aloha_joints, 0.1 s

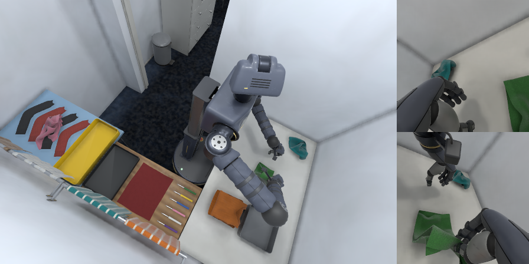R joints 93 21 -144 96 2 -11 99, 496 -60 950, 0 1 -100, 55 83 1, 1, tips 17 35 124, 22 53 126, 4 50 127, -13 47 122, -28 49 110. L joints 10 21 -42 101 -13 -81 71, 469 155 892, 0 0 -100, -90 -43 0, 40, tips 15 -19 124, 21 -75 125, 4 -74 125, -12 -75 122, -28 -77 109. Torso joints 890. Base. Camera 48 -497 2085, -10 38 -92, 85 51 12
[0.172, 0.367, -0.739, 1.766, -0.220, -1.411, 1.236, 0.42, 0.015, -0.019, 0.124, 0.021, -0.075, 0.125, 0.004, -0.074, 0.125, -0.012, -0.075, 0.122, -0.028, -0.077, 0.109, 1.624, 0.372, -2.509, 1.674, 0.036, -0.186, 1.737, 0.01, 0.017, 0.035, 0.124, 0.022, 0.053, 0.126, 0.004, 0.050, 0.127, -0.013, 0.047, 0.122, -0.028, 0.049, 0.110, 0.890, 0.000, 0.000, 0.000]

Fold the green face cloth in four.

[0.172, 0.367, -0.739, 1.766, -0.219, -1.410, 1.236, 0.42, 0.015, -0.019, 0.124, 0.021, -0.075, 0.125, 0.004, -0.075, 0.125, -0.012, -0.075, 0.122, -0.028, -0.077, 0.109, 1.663, 0.353, -2.530, 1.717, 0.096, -0.257, 1.766, 0.00, 0.023, 0.082, 0.096, 0.018, 0.025, 0.111, 0.005, 0.034, 0.117, -0.013, 0.047, 0.122, -0.028, 0.049, 0.110, 0.890, 0.000, 0.000, 0.000]
